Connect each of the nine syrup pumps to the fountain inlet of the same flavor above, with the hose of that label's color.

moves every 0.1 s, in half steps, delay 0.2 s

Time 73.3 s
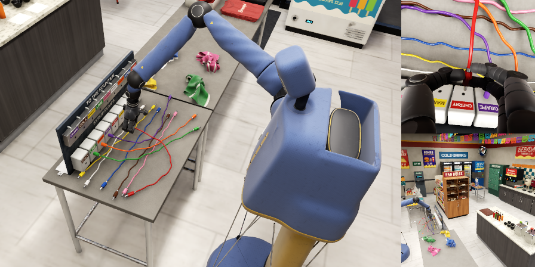C545 R435871618492600502473500404008t500483657i515513659m485514660e520711644

R462512514e493564510
R479496505e496534504
R493494499e497516500
R500496497e497514500
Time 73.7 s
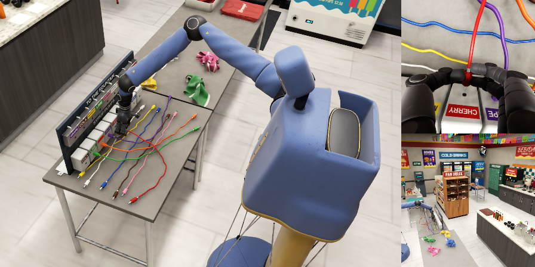C545 R426876621492600502473500404008t500483657i515513659m485514660e519725647

Re497512500
hold
hold
R496496499
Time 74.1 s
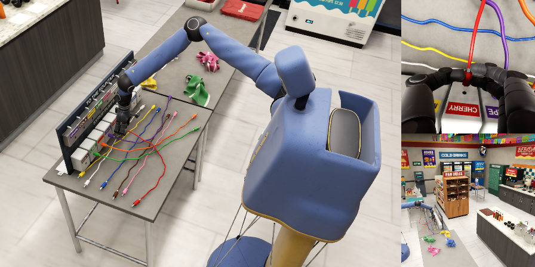C545 R426876621492600502473500404008t500483657i515513659m485514660e519726647

R490494502500502500500e496520499
R490494502e497530503
R493496502e499530504
R494498500e497528503
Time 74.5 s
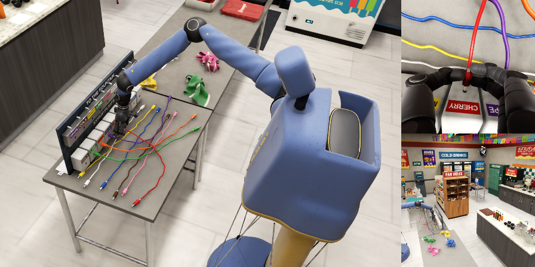C545 R425876622492600502472500404008t500483657i515513659m485514660e519728647

R496498502e497528503
hold
hold
hold
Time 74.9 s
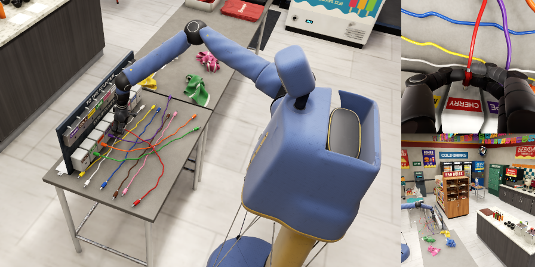C545 R423876623492600502472500404008t500483657i515513659m485514660e519731649

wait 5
R497496500
R493496502e500524503
R490496502500500503500e502528504
R487496505e500524503
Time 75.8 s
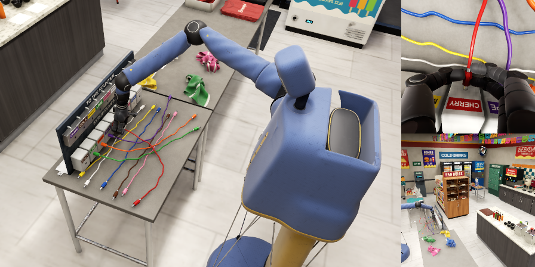C545 R423876623492600502473500404008t500483657i515513659m485514660e520733649

R485494505e496522499
R485496505501502501500e490512490
R486496503e491512492
R482494505500500503500e491510492
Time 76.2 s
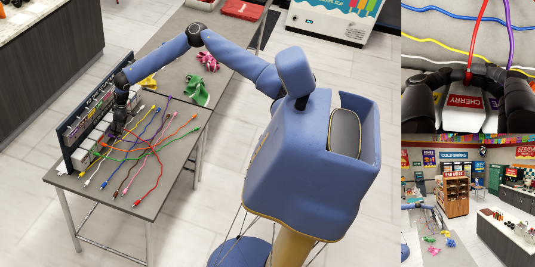C545 R421876623491600502473500404008t500483657i515513659m485515660e520735650

R479496508500500503500
R476496508
hold
hold
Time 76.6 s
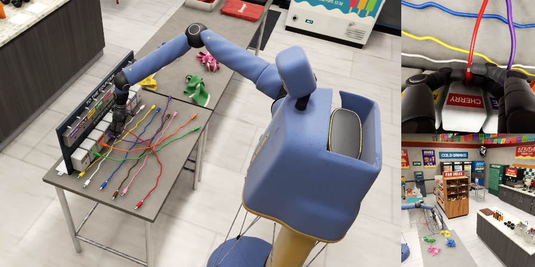C545 R420876624489599503472500404008t500483657i515513659m485515660e519736649

R493496502m500478487
R501496499t500516490i500487493m500485491
R503496497t500504497i500500498m500498497
Rt500494501i500509501m500507500
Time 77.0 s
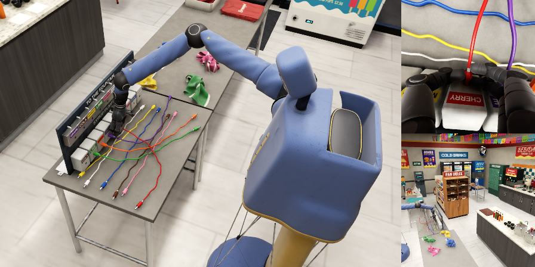C545 R420876624489599503472500404008t500483657i515513659m485514660e520736650

Rt500493502i500510501m500508500
Rt500492502i500509501m500507500
Rt500496501i500504501m500503500
Rt500499500
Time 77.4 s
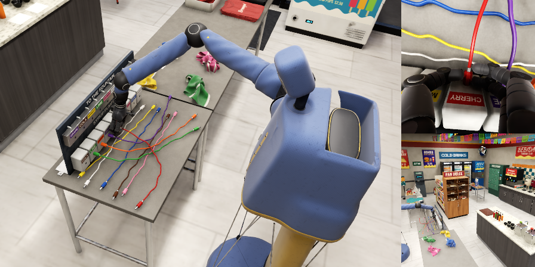C545 R420876624489599503472500404021t500478658i515521660m485521660e520736650

R503494497
R510478495500500494500
R521460489497500489500
R530446474497496486500
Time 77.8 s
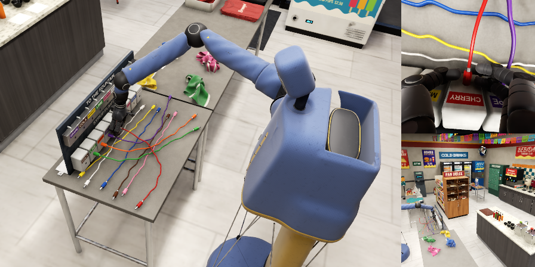C545 R420876624490599503472500404025t500475658i515524660m485523660e520735650

R538446459497490486500
R546462434498482490500e493472487
R551480408500472494500e493476487
R544490390501462499500e485478478
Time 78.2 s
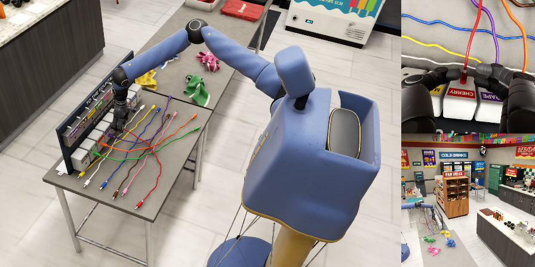C545 R427866618498600500477500403025t500475658i515523660m485523660e521727649

R532494384500454500500e478486471
R523496379499446501500e471486461
R516498378499442504500e466486454
R512498379499442504500
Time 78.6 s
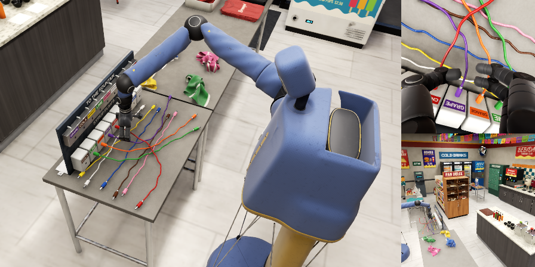C545 R436864594498600500507500400025t500475658i515523660m485523660e517722643

R512496379497442503500
R511498378496442504500e465492447
R511498378496442504500
R509498379496442504500
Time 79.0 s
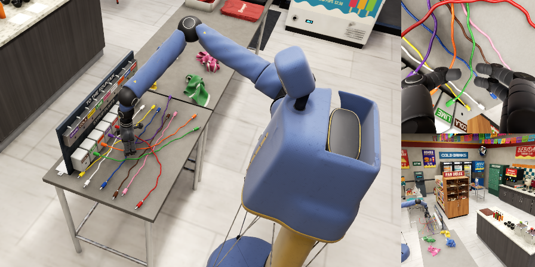C545 R438864569495600498549500413025t500475658i515523660m485523660e509719632

R512500379494442503500
R512498388494446503500e467498439
R510498399494452503500e470494439
R508496422496464502500e477500454
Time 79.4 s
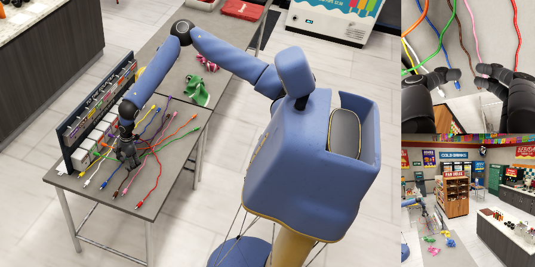C545 R441864543495600493581500442025t500475658i515523660m485523660e502717618

R507498446497476500500
R503498473499488501500
hold
hold
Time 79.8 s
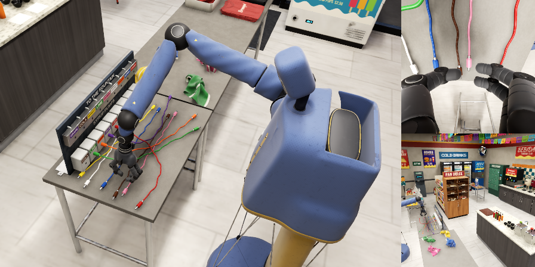C545 R442864528496599489593500463025t500475658i515523660m485523660e498717611

hold
R500518497501500499500
R500540497503498497500
R500562497504498498500
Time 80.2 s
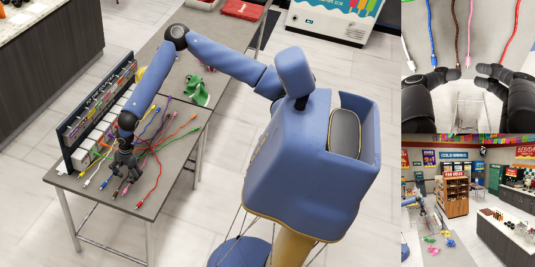C545 R442864528495599489593500464025t500475658i515523660m485523660e498718610

R500572497507498498500e478550468
R501570496e481546471
R500554497
R501538499501500501500
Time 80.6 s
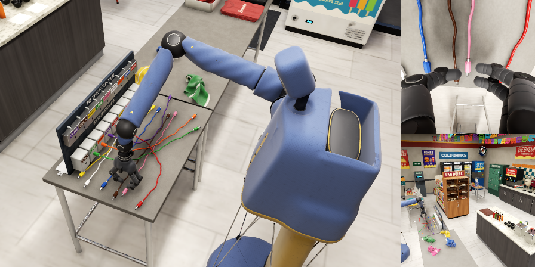C545 R442879527498600493594499465025t500475658i515523660m485523660e494727604

R504524498
R507510496501496501500
R511502494500494500500
R513498493500492500500
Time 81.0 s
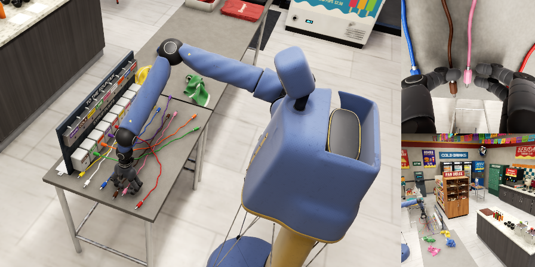C545 R442887527498600493594500466025t500475658i515523660m485523660e493732603

R511498494500492500500
hold
R499500499500502500500
R497506500
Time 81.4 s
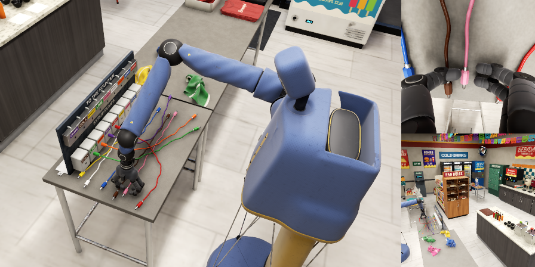C545 R444887526498600493596500471025t500475658i515523660m485523660e493731603

R497510500500502500500
R499506499
hold
hold
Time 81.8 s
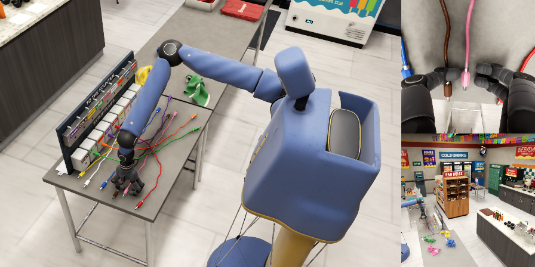C545 R443888527498600493595500469025t500476658i515523660m485523660e492733603

Rt500502500i500499500m500499500
Rt500505500i500495500m500495500
hold
Rt500504500i500496500m500495500
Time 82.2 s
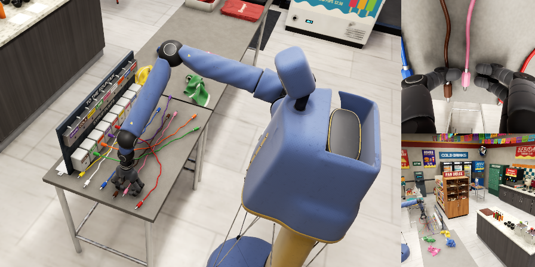C545 R443888527498600493595500469023t500477658i515523660m485522660e492733603

Rt500503500i500496500m500495500
Rt500499500i500496500m500495500
Rt500498500i500496500m500501500
Ri500496501
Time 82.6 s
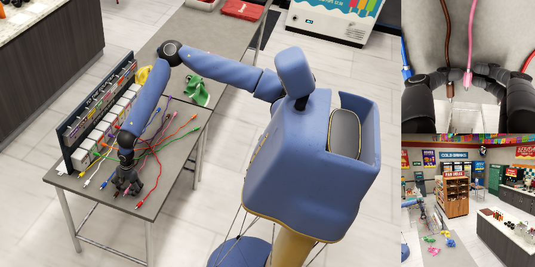C545 R443888527498600493595500469014t500480658i515517660m485517660e492733603

Ri500496501
R501500499i500496500
Rt500502500i500499500m500499500
Rt500512495i500493496m500491496
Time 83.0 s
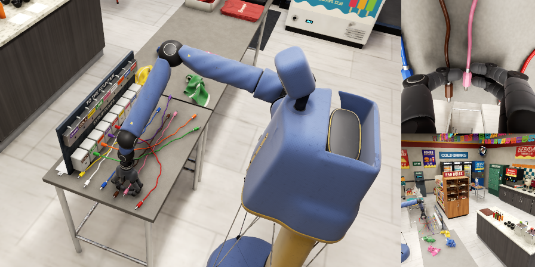C545 R443888527498600493595500469014t500478658i515512660m485518660e492733603

Rt500521488i500486491m500484491
Rt500525484i500481488m500480488
hold
Ri500480489
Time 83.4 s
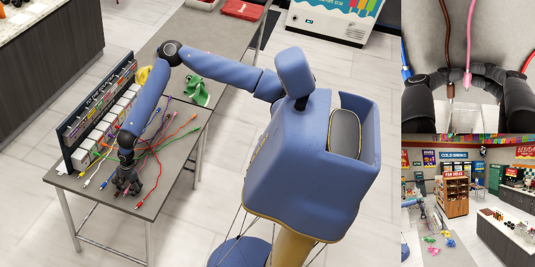C545 R443889527498600493595500469009t500482657i515511659m485516659e492733603

Rm500480489
hold
Rt500523485i500480488
hold
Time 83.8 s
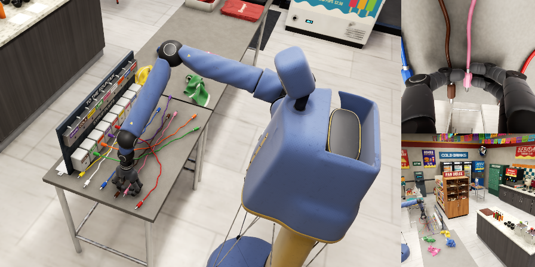C545 R443889527498600493595500469008t500483657i515511659m485516659e492733603

R500492492503502500500
R497484486
R492470473501506499500
R488456464500512500500
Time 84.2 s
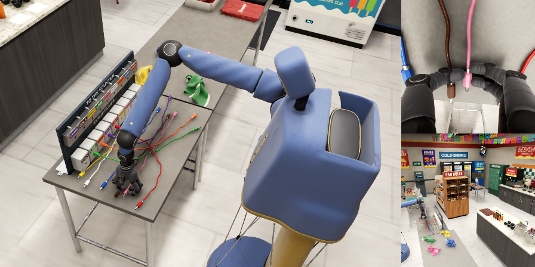C545 R443888526498600494595500469008t500483657i515511659m485516659e492732601

R484442452499516501500e495476476
R481430444496520502500e495472473
R475414433494524503500
R472398424492528506500
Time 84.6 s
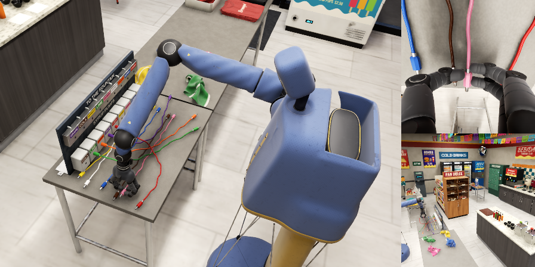C545 R440878518497600493592500460008t500483657i515511659m485516659e491726597

R474390420487532507500
R474384420483532512500e509464503
R478380427482530513500e511458505
R481374433483530515500e513456510
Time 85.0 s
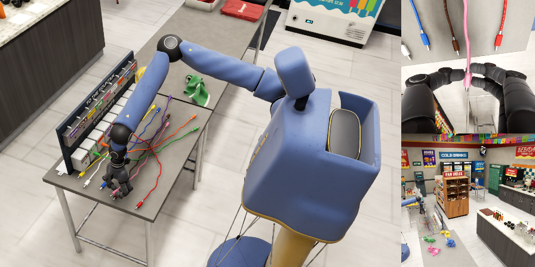C545 R434856502490599487580500441008t500483657i515511659m485516659e492718596

R484370441484528517500e516454512
R489368448484526517500e519450512
R496364458485524516500e523446516
R501360470486524517500e526440516
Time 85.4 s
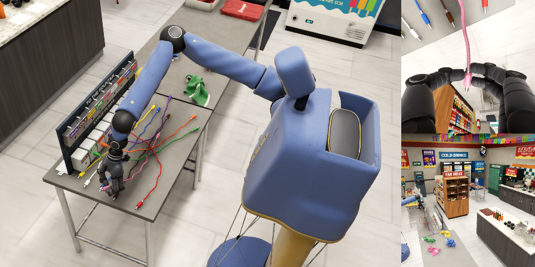C545 R430829488475595479566501425008t500483657i515511659m485516659e496707598

R508362483488524519500e532436519
R514360494489522517500e537432522
R518360504492522517500e542430523
R522360512492522517500e546428524
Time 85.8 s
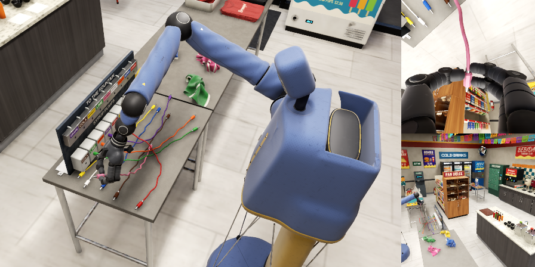C545 R430799483459588476551500414008t500483657i515511659m485516659e503691602

R526360519492520517500e553426525
R530360526493520516500e559424525
R532364533495522514500e561424519
R531368540498524514500e563424515
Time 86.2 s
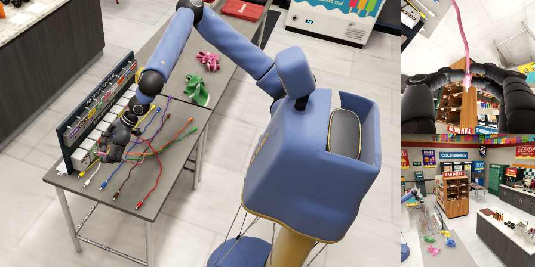C545 R434768487444580478537500407008t500483657i515511659m485516659e515674607

R527376547499530513500e562424504
R521386556499538510500e561426488
R516402562500546506500e553430473
R510418568502552504500e544436459
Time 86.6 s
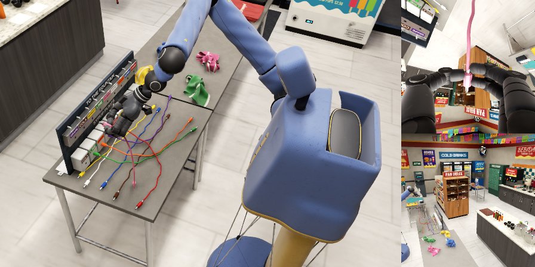C545 R440740498433573488517499401008t500483657i515511659m485516659e529657608

R503438572503556500500e538436445
R498456575501558496500e550424424
R494470571500558494500e558418409
R493480568500556494500e551432405
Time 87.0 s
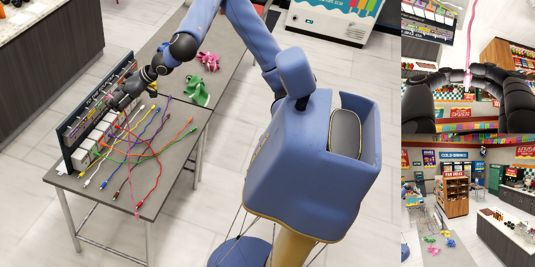C545 R441725514432572513480499402008t500483657i515511659m485516659e540642598

R492492558500548494500e533452413
R490500548500540494500e519470427
R491502536498530496500e510482443
R494500524498520496500e506490462
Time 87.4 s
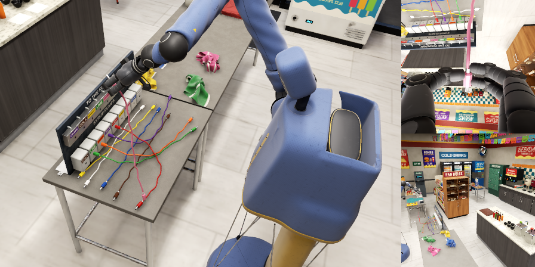C545 R440722529444575536445499417008t500483657i515511659m485516659e549630580

R497498511500510497500e501494476
R501498501500504500500
hold
hold
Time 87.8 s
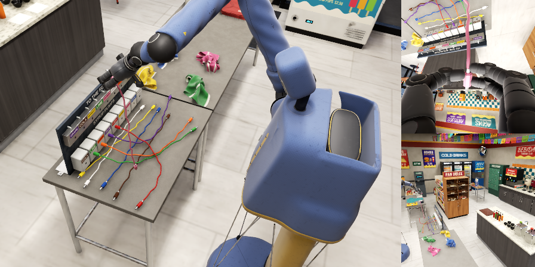C545 R438722534451577542435500424008t500483657i515511659m485516659e551628575

hold
hold
hold
R503498494
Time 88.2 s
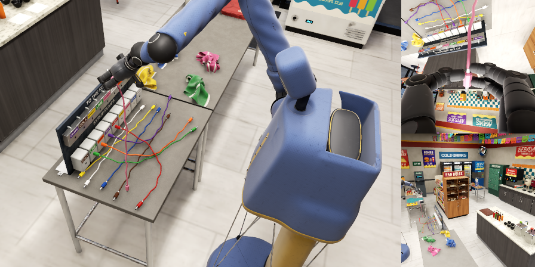C545 R438722534451577542435500424008t500483657i515511659m485516659e551628575

hold
hold
R501498496
hold
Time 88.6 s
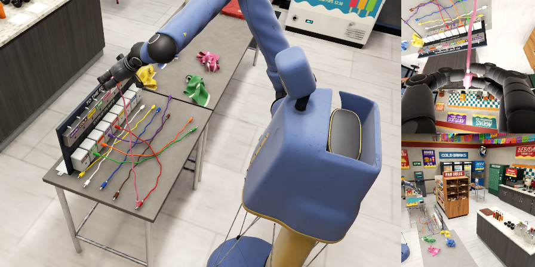C545 R438722534451577542435500424008t500483657i515511659m485516659e551628575

R501500496
R501518496e498498487
R501540496e501496476
R503564497e487508485
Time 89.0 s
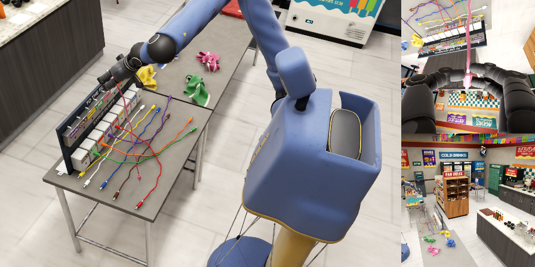C545 R438723534451577542435500424008t500483657i515511659m485516659e551628574

R503578500e468522502
R505584515499498499500e462528522
R508578532499496499500e470526540
R513558542497496497500e483522550
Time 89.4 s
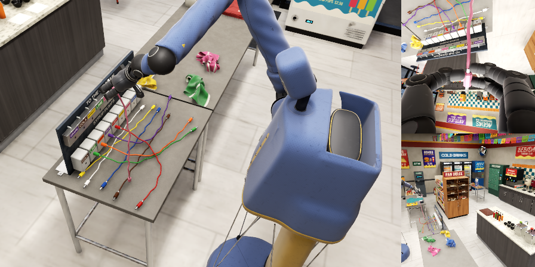C545 R438738534451576542435500424008t500483657i515511659m485516659e547631573

R514532543497496497500
R514516535499496499500
R511510529500496497500
R511516544498496496500
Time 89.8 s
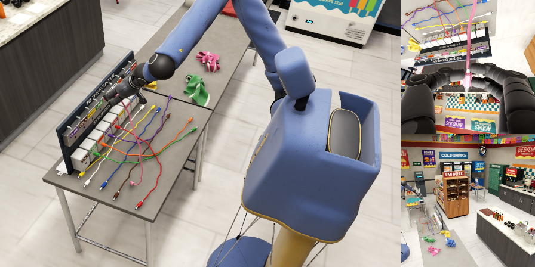C545 R440750543451578540437500423008t500483657i515511659m485516659e546634583

R513526568497494494500
R518540594496492493500e511538623
R520550610491490492500e517546637
R519560614493490490500e522550631
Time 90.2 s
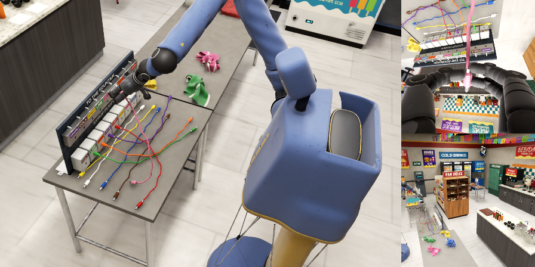C545 R442755555452580537440501420008t500483657i515511659m485516659e548638601

R519562608494490489500e525552620
R514570601493490487500e522560611
R510574597491492486500e520564607
R508580596491492486500e516568597
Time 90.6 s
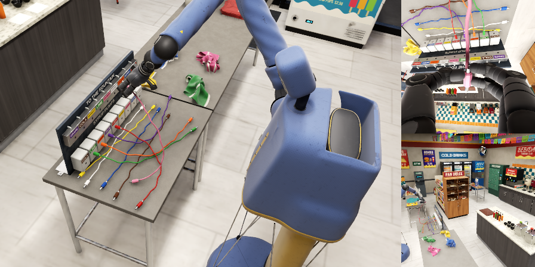C545 R446769580456585528446500416008t500483657i515511659m485516659e553649627

R507584595491492486500e514570587
R504588592492492485500e506572578
R503590588492492485500e502572568
R504592583492494485500e499570559
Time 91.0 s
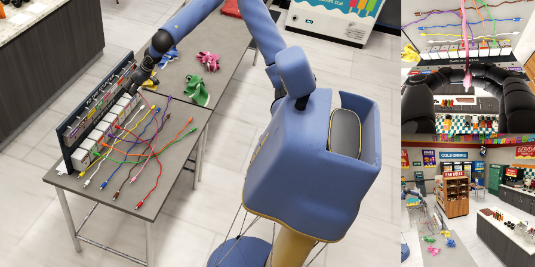C545 R447787601464591520452500412008t500483657i515511659m485516659e556663646

R505596579492494485500e494570553
R506600575494494486500e493568545
R509602572494494489500e490570540
R513608568494494489500e485572536
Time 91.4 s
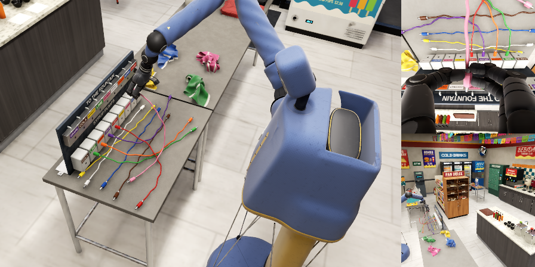C545 R448809620474596513456500410008t500483657i515511659m485516659e555677656

R513608562494496489500e480572530
R513610556495496490500e477574525
R514612555497494489500e475576521
R516614550495494490500e472578518
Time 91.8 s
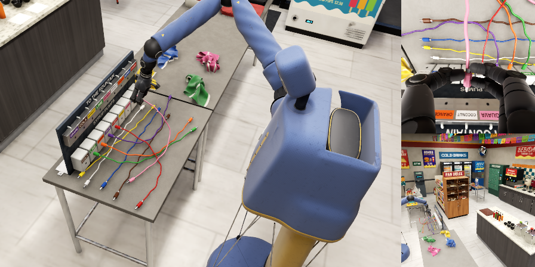C545 R450833635483598507460500408008t500483657i515511659m485516659e551691662

R516614550497496492500e471576514
R501610548498498493500e462580505
R483604544498498493500e455584496
R460584537e458598498
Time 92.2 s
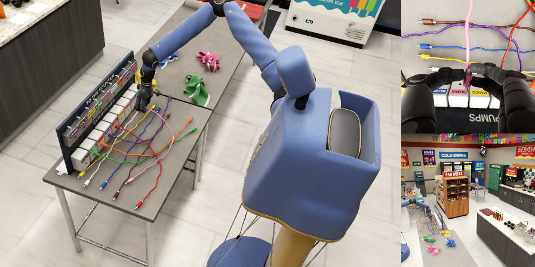C545 R453859646491599504463500407008t500483657i515511659m485516659e544707665

R443560529e470606505
R447534521e480594506
R462512514e489562503
R479496505e490536499
